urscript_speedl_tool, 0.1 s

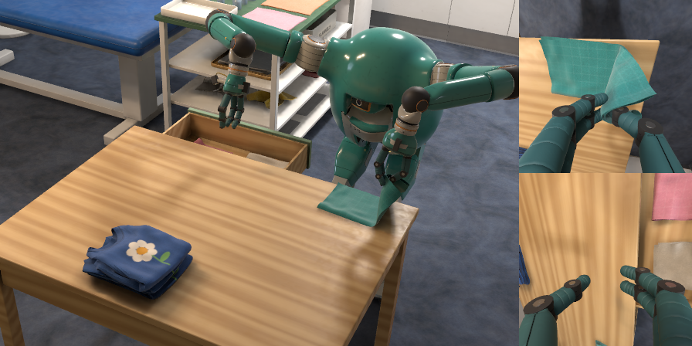R -70 1077 1914, -19 91 -37, 41 41 81, 40, tips 0 -29 146, 12 28 147, -12 27 147. L 370 1083 1633, -22 97 -11, 87 14 -48, 0, tips 0 6 146, 12 -5 148, -12 -4 147. Base. Camera 1978, 1 55 84, 100 -2 0

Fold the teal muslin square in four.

speedl(in_tool([0.000, 0.000, 0.000, 0.00, 0.00, 0.00]), a=5) # right
rq_move(174) # right
set_thumb([0.000, 0.000, 0.000]) # right
set_index([0.000, 0.000, 0.000]) # right
set_middle([0.000, 0.000, 0.000]) # right
speedl(in_tool([0.002, -0.062, -0.006, -0.56, -0.03, 0.11]), a=5) # left
rq_move(255) # left
set_thumb([0.000, 0.000, 0.000]) # left
set_index([0.000, 0.000, 0.000]) # left
set_middle([0.000, 0.000, 0.000]) # left
set_base([0.000, 0.000, 0.00])
